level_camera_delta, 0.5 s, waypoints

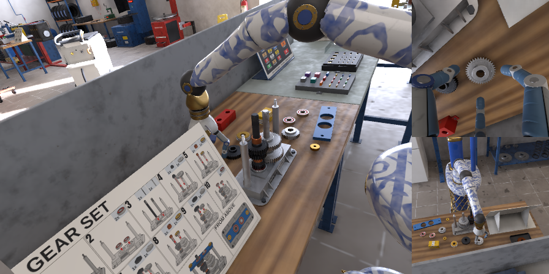R -75 491 655, 0 100 1, -98 0 19, 85, tips 0 -51 146, 43 25 146, -44 25 147. Base. Camera 555, -9 54 84, 99 17 0

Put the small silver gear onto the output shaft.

R496552502500499500501t500500500i500500500m500500500
